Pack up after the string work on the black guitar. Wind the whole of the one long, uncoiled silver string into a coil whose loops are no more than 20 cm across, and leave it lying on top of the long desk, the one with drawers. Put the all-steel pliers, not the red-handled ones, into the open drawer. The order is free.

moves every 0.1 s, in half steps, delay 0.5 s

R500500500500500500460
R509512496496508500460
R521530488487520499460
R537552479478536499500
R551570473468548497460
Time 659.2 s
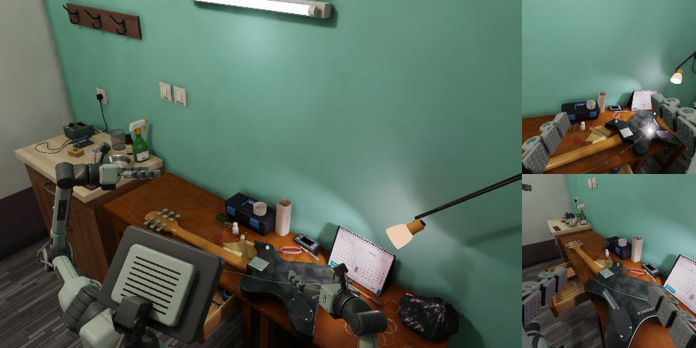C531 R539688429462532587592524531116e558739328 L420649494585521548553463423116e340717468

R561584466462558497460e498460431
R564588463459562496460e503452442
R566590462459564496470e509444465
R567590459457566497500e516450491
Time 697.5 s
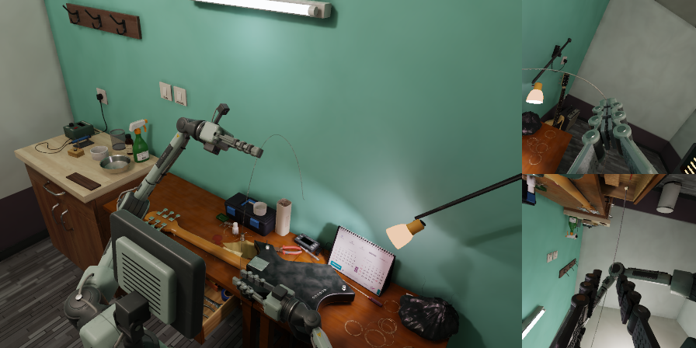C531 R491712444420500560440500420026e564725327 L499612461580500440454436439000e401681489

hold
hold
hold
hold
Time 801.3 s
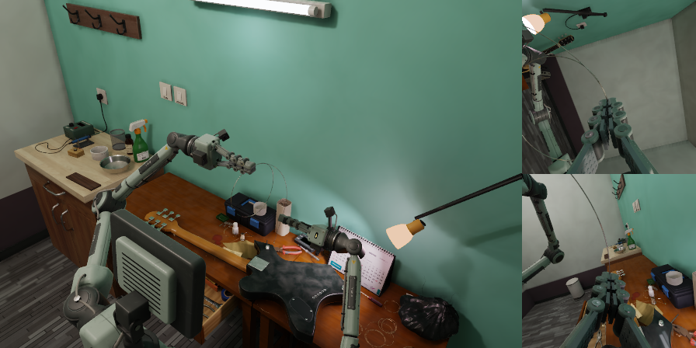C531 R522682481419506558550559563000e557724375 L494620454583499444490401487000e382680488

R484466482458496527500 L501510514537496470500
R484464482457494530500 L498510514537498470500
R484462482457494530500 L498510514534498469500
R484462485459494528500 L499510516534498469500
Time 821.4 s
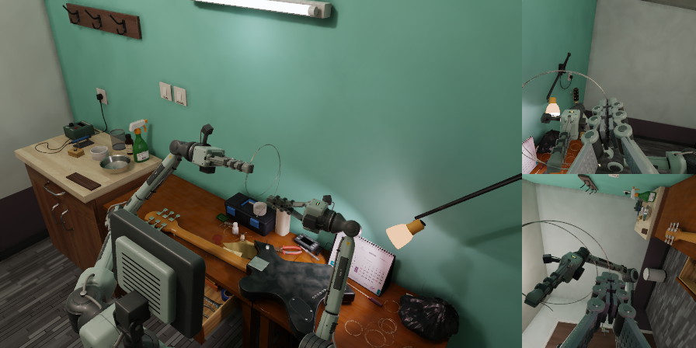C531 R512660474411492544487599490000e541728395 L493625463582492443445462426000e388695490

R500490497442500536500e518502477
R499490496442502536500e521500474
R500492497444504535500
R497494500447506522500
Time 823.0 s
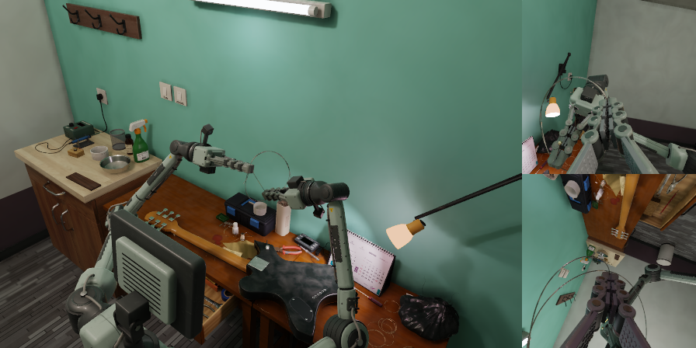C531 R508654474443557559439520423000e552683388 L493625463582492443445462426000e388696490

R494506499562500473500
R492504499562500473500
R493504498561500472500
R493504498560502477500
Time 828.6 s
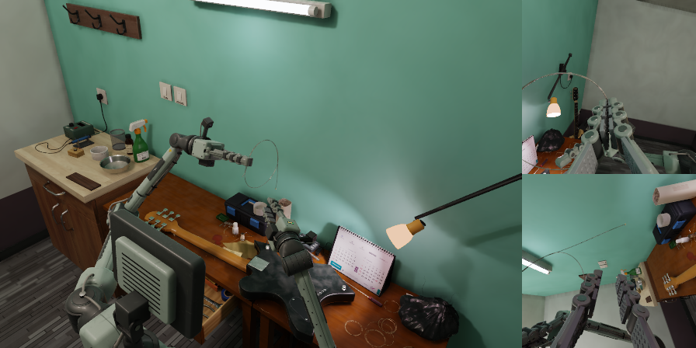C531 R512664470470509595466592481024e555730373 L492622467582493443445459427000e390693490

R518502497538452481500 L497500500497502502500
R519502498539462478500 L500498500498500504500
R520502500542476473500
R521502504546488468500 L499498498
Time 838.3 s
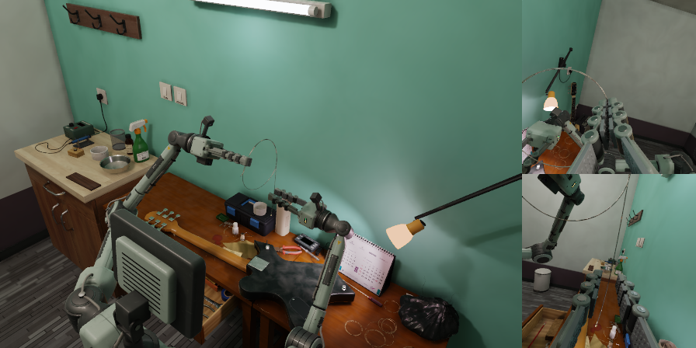C531 R517670495420494560560499580012e535728401 L491622466582496442447453429000e389691490

hold
R499500496492500506500
R500502493481500512500 L502502499
R499502488469500516500 L500504497502500499500
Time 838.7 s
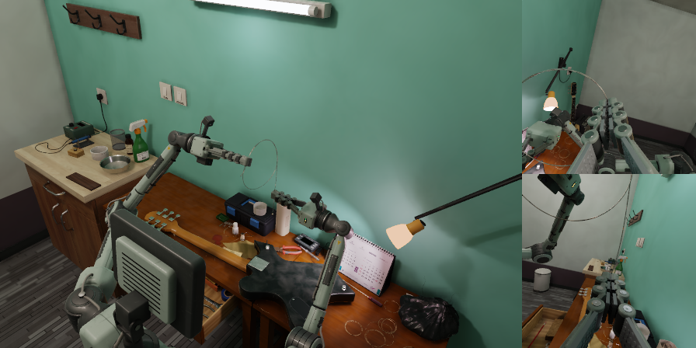C531 R517670495420494560560499580000e535728401 L491622466582496442447453429000e389691490

R500502483460498523500 L500504497502500496500
R499502478452498529500e513500490 L502504496502500496500
R499502478446496531500e513496490 L502506496
R498498474444494532500e512492493 L502506496503500498500
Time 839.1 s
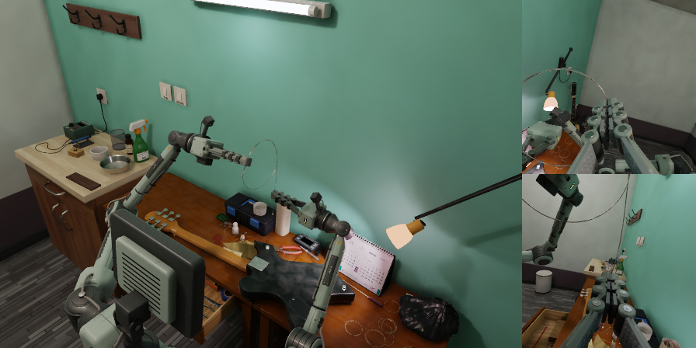C531 R516670494420494560560507580000e535729400 L491622466582496442447453429000e389691490

R497494472444494532500 L502504496502500496500
R496490471445494534500 L502504496502500496500
R496488471445494534500 L502504496502498496500
R493484470446492535500 L502506496503498498500
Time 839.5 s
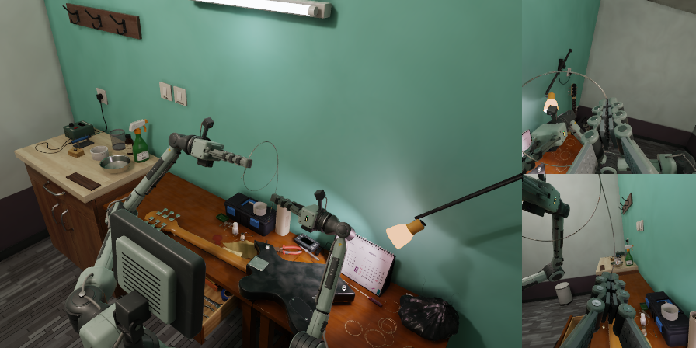C531 R516670490420500560553546571000e538729398 L492623465582495442446455428000e389692490

R492480469446490535500 L502506496503500498500
R492478466446490535500e505494496 L503506498502500496500
R492476466448492537500 L503504498502500496500
R491476472454492535500 L502504496503500498500
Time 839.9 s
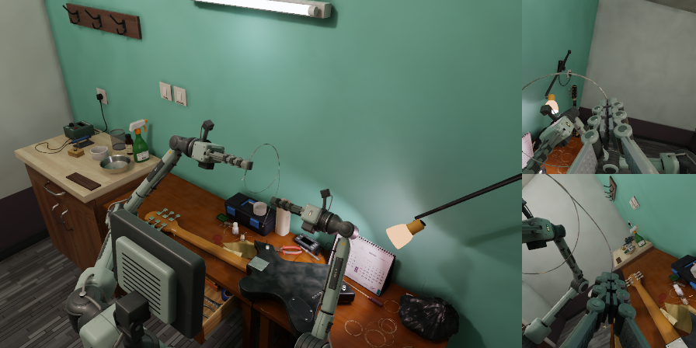C531 R515668484417504556534582545000e542727396 L492624464582493443446458427000e389694490

R495480476461492532500 L502504496503500498500
R498486487471490534500
R500492497474490539500
R500494500464494539500
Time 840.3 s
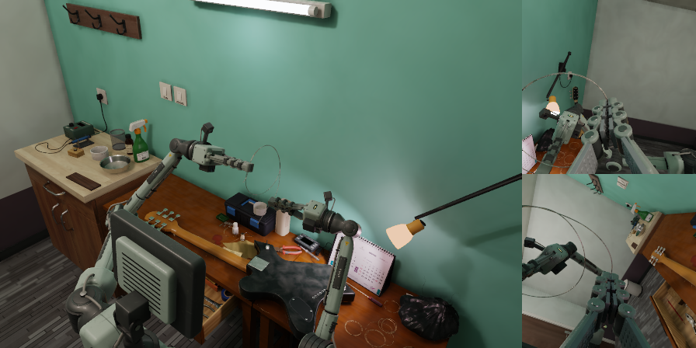C531 R514664477413501549507599509000e543726394 L493625464582492443445461426000e389695490

R499492498452500539500e499522488
R499490496445502536500e507516482
R500490497442502536500e513510478
R502490499440502537500
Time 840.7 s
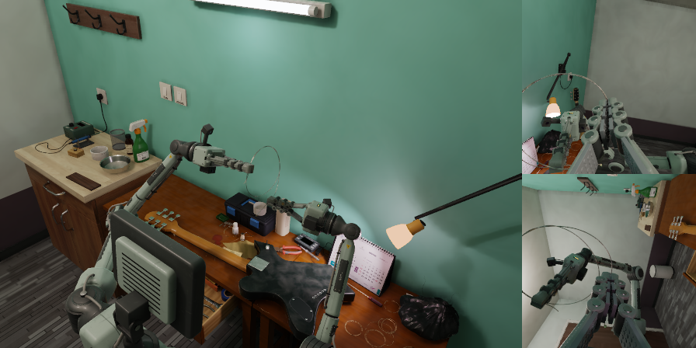C531 R513660474411489544481597484000e543729394 L493626463582492443445463426000e389696490

R499492498442502536500
R499492496443502538500
R500492497444502535500
R499492498446504521500e530466480
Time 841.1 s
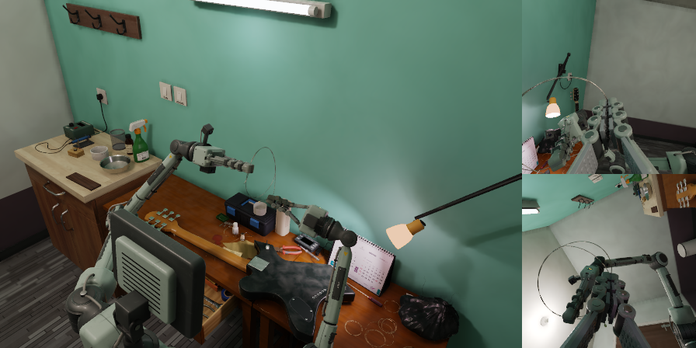C531 R513658473415483550456574449000e544732390 L493626463582492443445463426000e389696490

R496492501451506502500
R490494503456508478500
R489496506459508456500
R489494506461508444500
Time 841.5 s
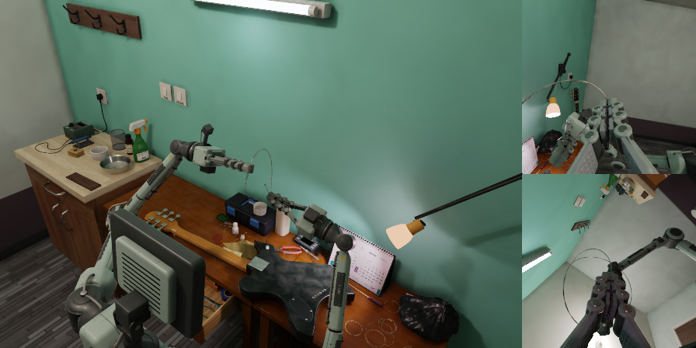C531 R512656473421485559440531427000e549731383 L493626463582492443445463426000e389696490

R491494504461510444500
R491496504461510444500
R490496503464510445500
R491496502484510452500e470418520
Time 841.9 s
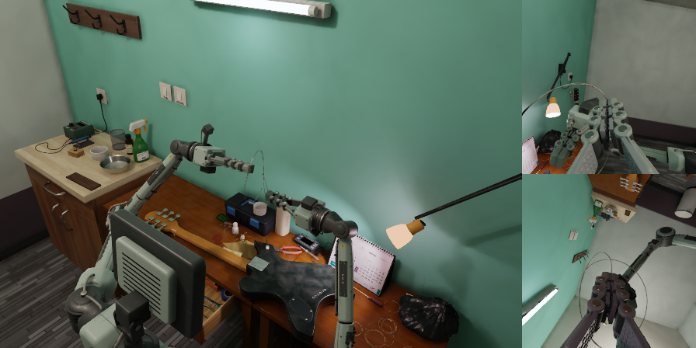C531 R511655473425517564438514423000e556712382 L493626463582492443445463426000e389696490

R493498500509508458500
R496506501534506465500 L502500499
R493506500553504470500
R493506498561502472500
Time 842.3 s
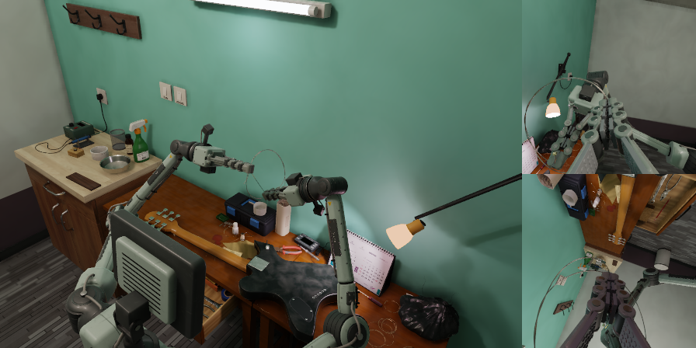C531 R509654474446563556439517423000e553682387 L493626463582492443444463426000e389696490

R493504498563502470500
R492504499561500472500
R492504499562500473500
R493506498560502477500
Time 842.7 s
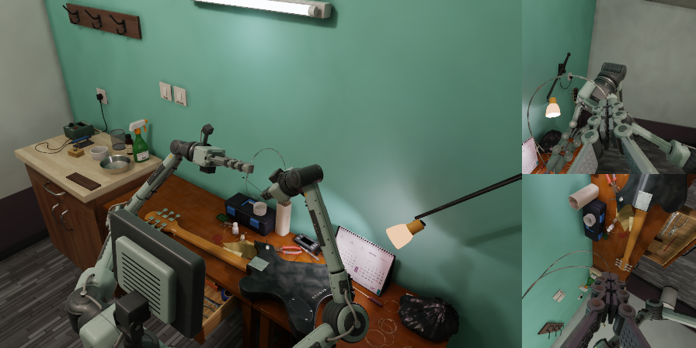C531 R507655475468561573444549434000e555682383 L493625463582492443445463426000e389696490

R493506498561502484500
R494504502563502498500
R498506504564500509500
R500506503562500513500
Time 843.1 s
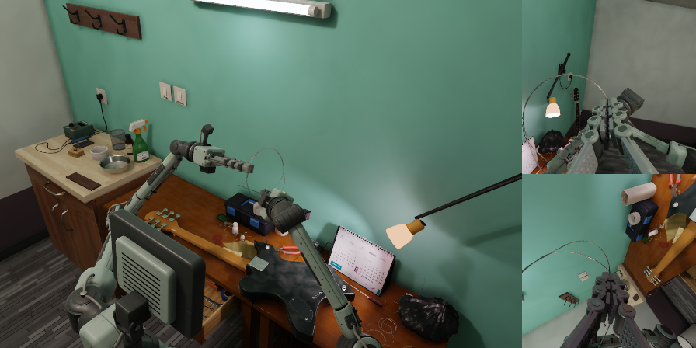C531 R506655474479526594458585468000e562698372 L493625463582492443445463426000e389695490

R497506502560500513500e391686532
R500506503554500512500e357678542
R506508505545502514500e356638535
R508506504530504510500e404580522
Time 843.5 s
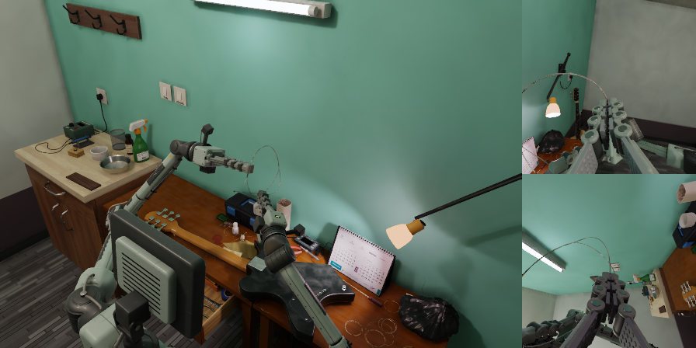C531 R504656474482481596462592511000e560723368 L493625463582492443445463426000e389695490

R505504504e456532511
Re486508505
hold
hold
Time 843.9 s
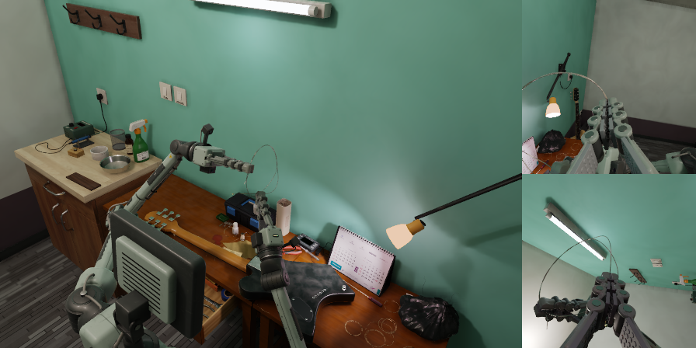C531 R504657473484443581454577545000e535758374 L493626463582492443445463426000e389695490

hold
R501502502
R501502502
hold
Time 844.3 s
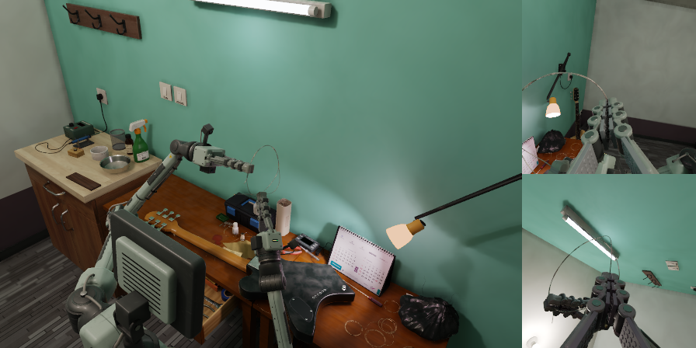C531 R504657474486438578454573550000e529761376 L493625463582492443445463426000e389696490

hold
hold
hold
hold
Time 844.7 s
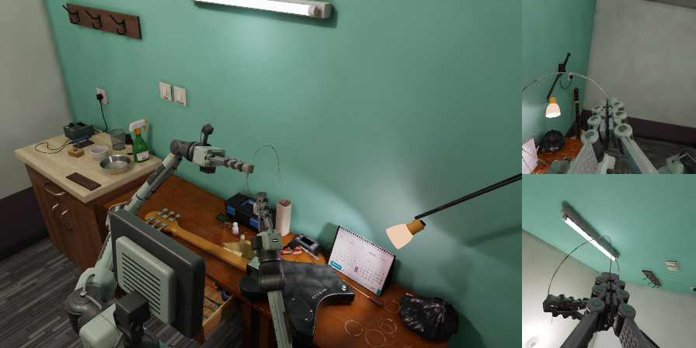C531 R505658474487439578454573550000e529762376 L493625463582492443445463426000e389696490

hold
hold
hold
hold
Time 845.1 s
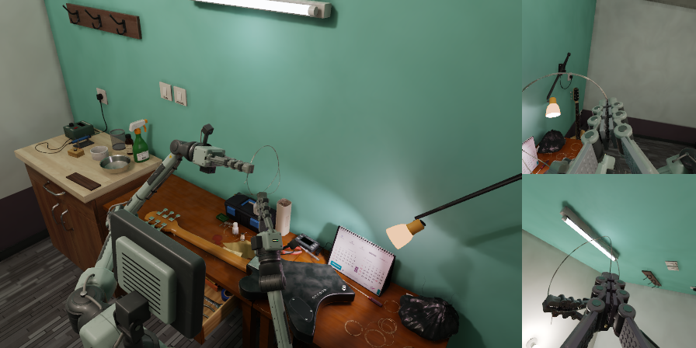C531 R505658474487439578454573550000e529762376 L493625463582492443445463426000e389696490

hold
R500500500500500500514
hold
hold
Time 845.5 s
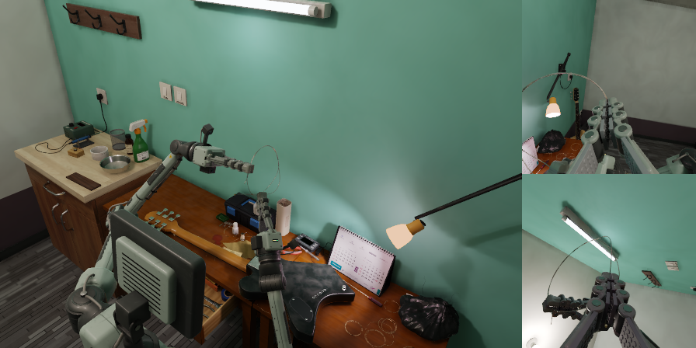C531 R505658474487439578454573550000e529762376 L493625463582492443445463426000e389696490

hold
hold
hold
hold
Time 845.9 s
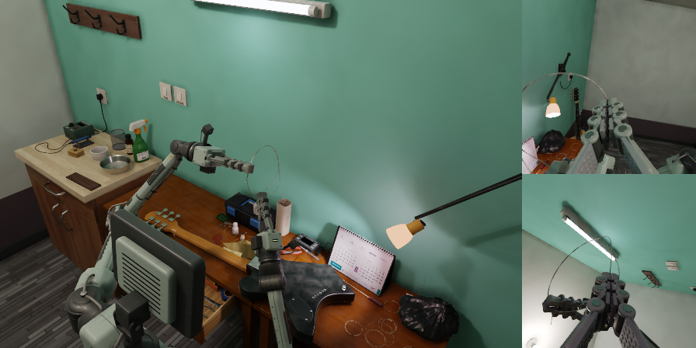C531 R505658474487439578454573550000e529762376 L493625463582492443445463426000e389696490

hold
hold
hold
R500502497 L498498507496498498500
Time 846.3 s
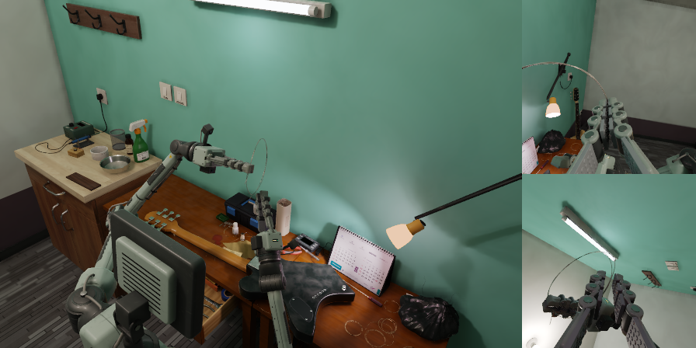C531 R505658474487439578454573550014e529762376 L493625463582492443445463426000e389696490

R502506493 L493492520486496495500
R503508490e494510489 L491486532481494492500
R503508490e491512492 L490486533480494490500
R502508489e491510492 L492488526484496492500
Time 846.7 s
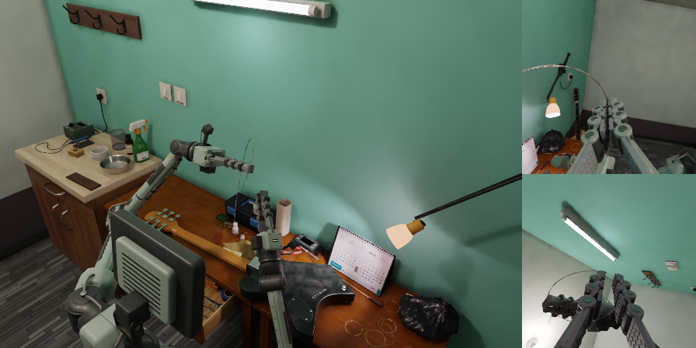C531 R505658474487439578454573550014e529762376 L493625463582492443445463426000e389696490

R500508490e493510490 L494488519
R504506492492498499506e504500492 L498492511
R509506496473498498500e523484500
R512508499454498495500e541460514
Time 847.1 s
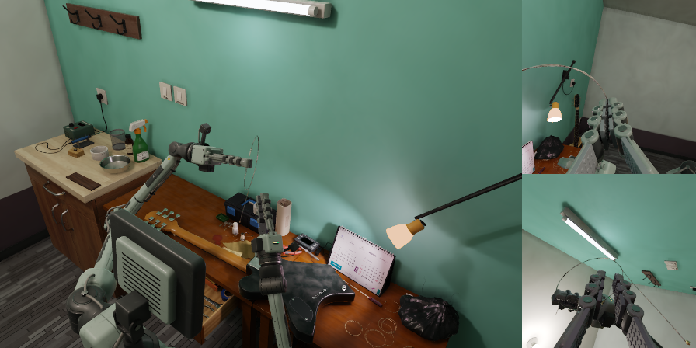C531 R505659472487439578454573550014e528763374 L491623469583481448445457428000e386699490

R513510500438496494500e571424522 L500500497501500502500
R516512498431494492500 L502498496502500503500
R519514496431494492500 L501500494504500502500
R520514493443488490504 L500500493505502504500
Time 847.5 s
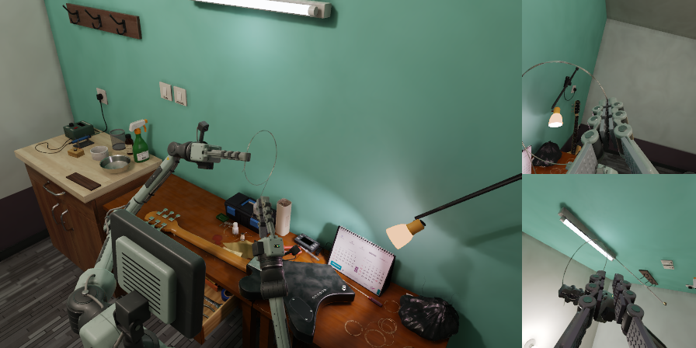C531 R506661471486446583454578542014e530763372 L490621472583478449445456429000e386700490

R517510492459478488500 L500500493507502502500
R517506492482466489500 L503500490508502504500
R514504492506454488500 L503502490508504504500
R513504490522446489500e483536498 L501500492508504504500
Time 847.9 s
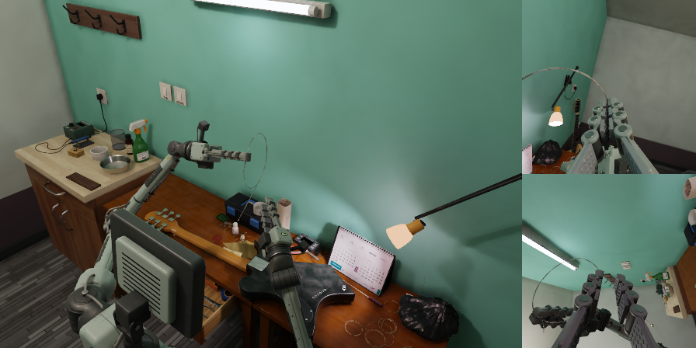C531 R510664470480492598457591499020e547742376 L491621471583480449446456429000e386699490

R514502489533440490500e467540522 L503502490508502504500
R513500490538440491500e463526540 L502502489508502504500
R514500492540444487500e467504552 L500502490506504505500
R512500493541454482500 L500498493505502504500
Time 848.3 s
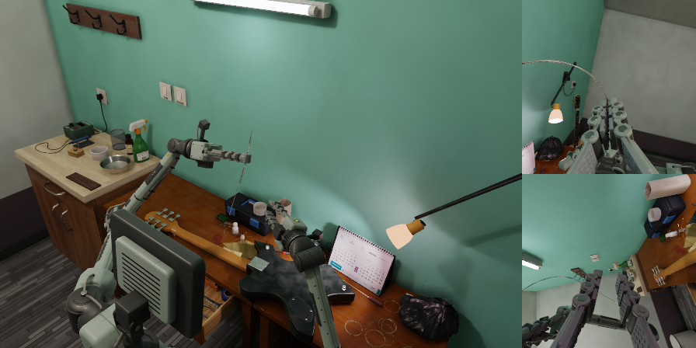C531 R513665468457510590470592476024e554733374 L491621469583485446445459427000e388696490

R510502497544468475500 L501500494505502504500
R512502503548484467500 L501500494504502502500
R515502506551500462500 L501500494504502502500
R514500509556510458500
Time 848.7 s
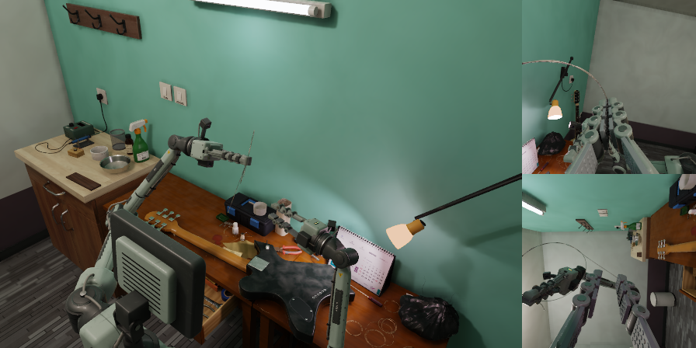C531 R516666466423494563486599492024e547738381 L491622467582491443445461426000e389694490

R516500511559514456500e498492507
R517500512558516457500e496498505
R516502511556514458500
R514502509548512464500
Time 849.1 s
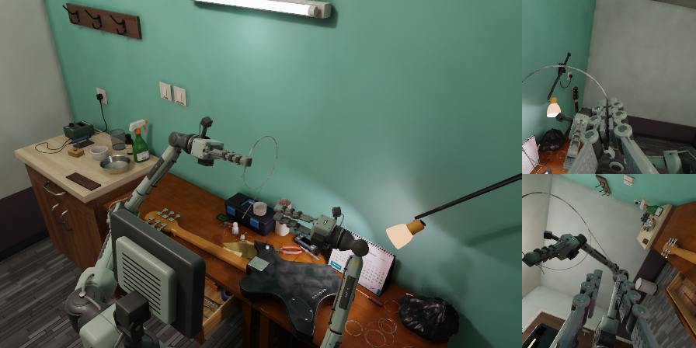C531 R519666466413494548509596526024e545733388 L491622466581495442444462426000e390692490

R510500507535510474500
R506500505521506484500
hold
hold
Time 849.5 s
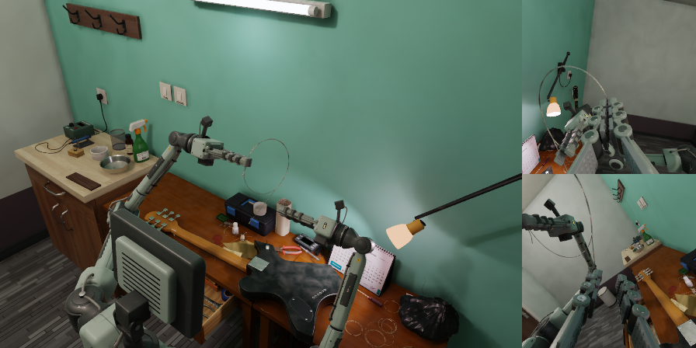C531 R523666469417499556541568561024e545732389 L491622465581495442444462426000e390692490

R499500498500500500500
hold
R500500500
hold
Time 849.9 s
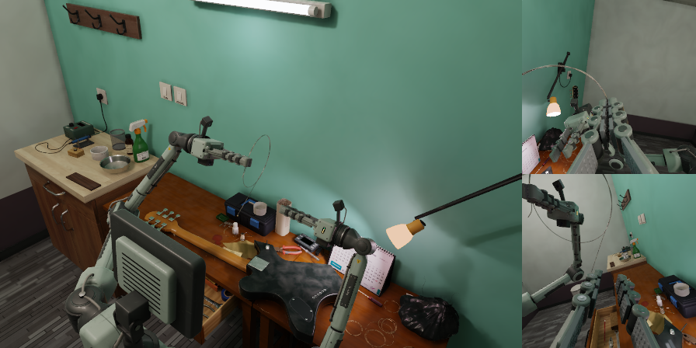C531 R525666470420500560552550569024e545732389 L491622465581495442444462426000e390692490

hold
hold
hold
hold
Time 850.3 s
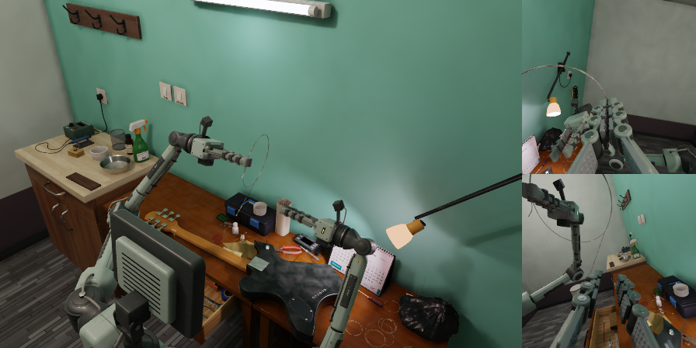C531 R524666470420500560552550569024e545733388 L491622465581495442444462426000e390692490

hold
hold
hold
hold
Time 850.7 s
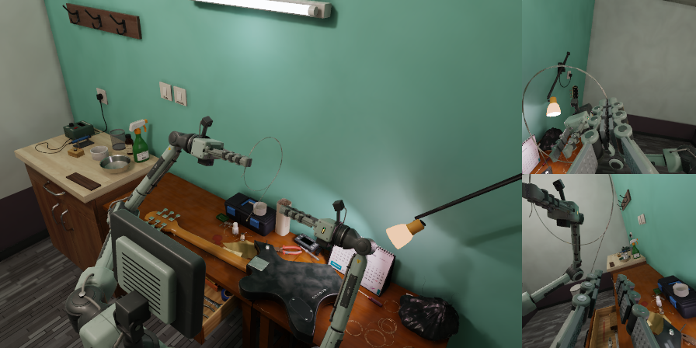C531 R524666470420500560552550569024e545732388 L491622465581495442444462426000e390692490

hold
hold
hold
hold
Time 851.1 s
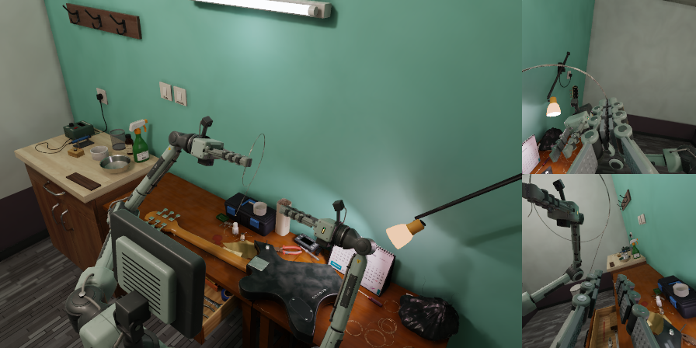C531 R524666470420500560552550569024e545732388 L491622465581495442444462426000e390692490

hold
hold
hold
hold
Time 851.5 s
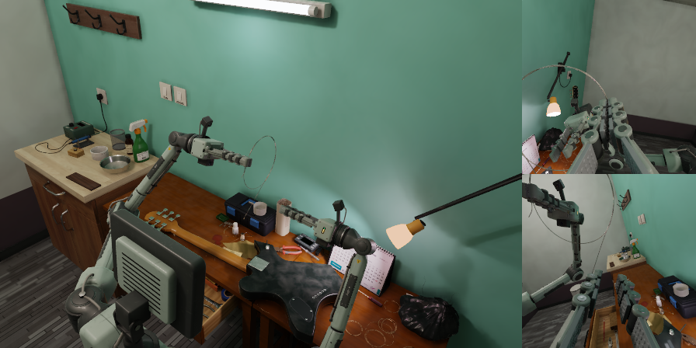C531 R524666470420500560552550569024e545732388 L491622465581495442444462426000e390692490

hold
hold
hold
hold
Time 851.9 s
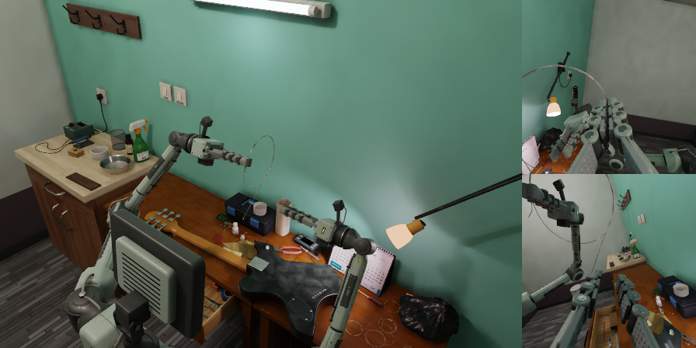C531 R524666470420500560552550569024e545733388 L491622465581495442444462426000e390692490

hold
hold
hold
hold
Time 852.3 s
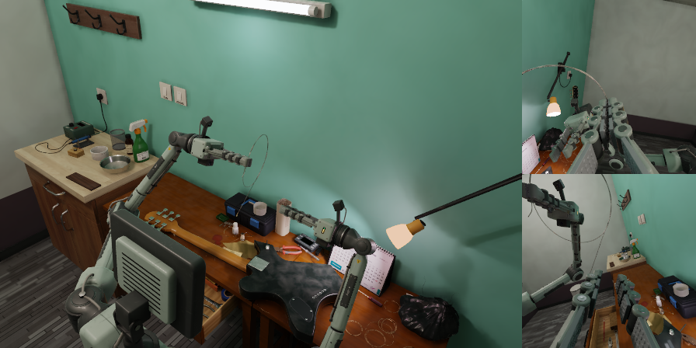C531 R524666470420500560552550569024e545733388 L491622465581495442444462426000e390692490

hold
hold
hold
hold
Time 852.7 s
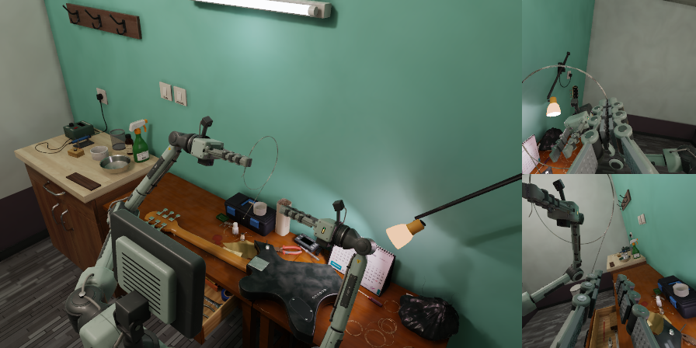C531 R524666470420500560552550569024e545733388 L491622465581495442444462426000e390692490

hold
hold
hold
hold
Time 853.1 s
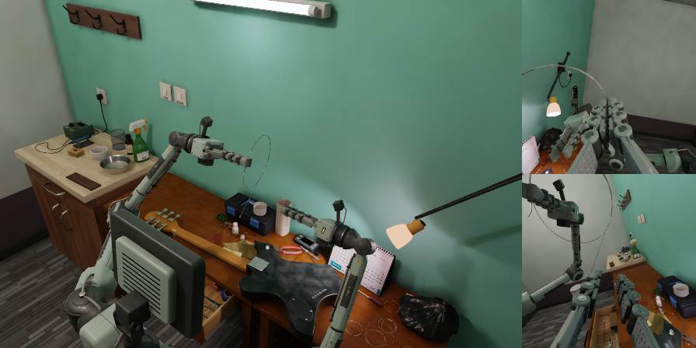C531 R524666470420500560552550569024e545733388 L491622465581495442444462426000e390692490

hold
hold
hold
hold
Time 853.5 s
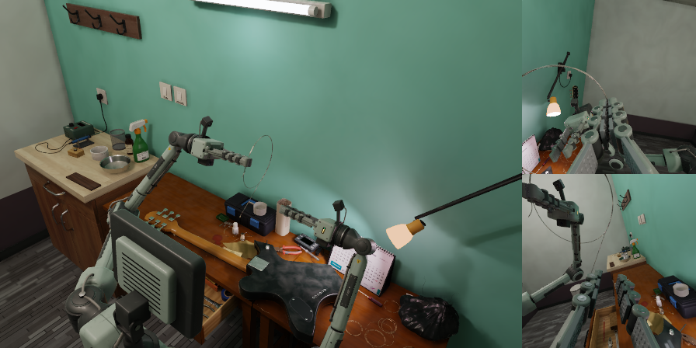C531 R524666470420500560552550569024e545732388 L491622465581495442444462426000e390692490

hold
hold
hold
hold
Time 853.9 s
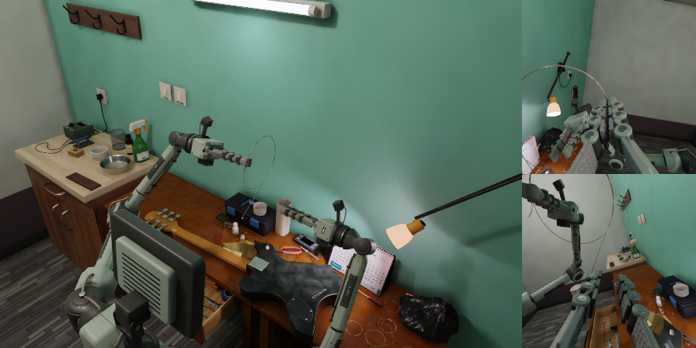C531 R524666470420500560552550569024e545733388 L491622465581495442444462426000e390692490

hold
hold
hold
hold
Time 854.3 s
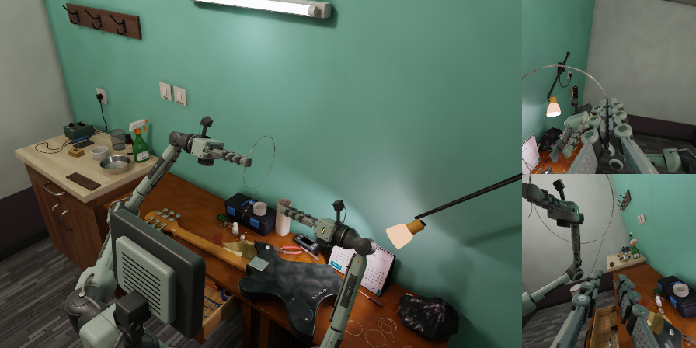C531 R524666470420500560552550569024e545732388 L491622465581495442444462426000e390692490

hold
hold
hold
hold
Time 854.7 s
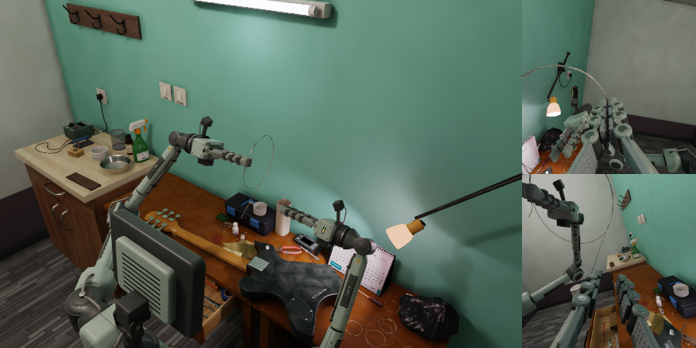C531 R524666470420500560552550569024e545733388 L491622465581495442444462426000e390692490

hold
hold
hold
hold
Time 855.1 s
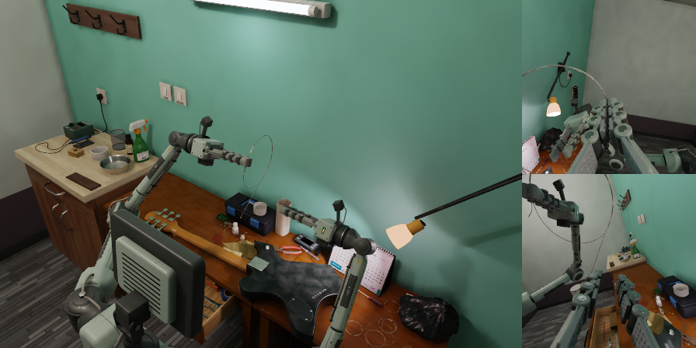C531 R524666470420500560552550569024e545732388 L491622465581495442444462426000e390692490

hold
hold
hold
R474500505499502506500
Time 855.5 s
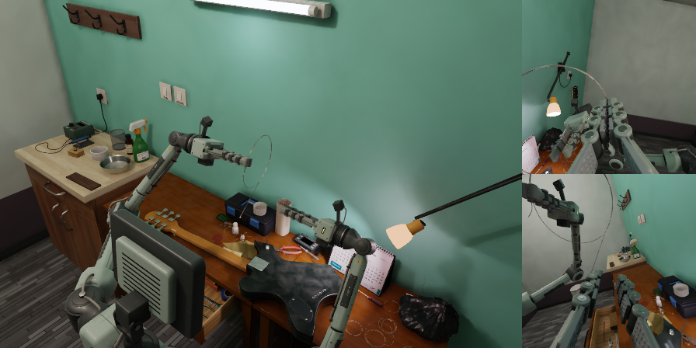C531 R524666470420500560552550569024e545732388 L491622465581495442444462426000e390692490

R443500510496504511500
R418502514494506515500e463544510
R408502514493508518500
R416502518496506515500
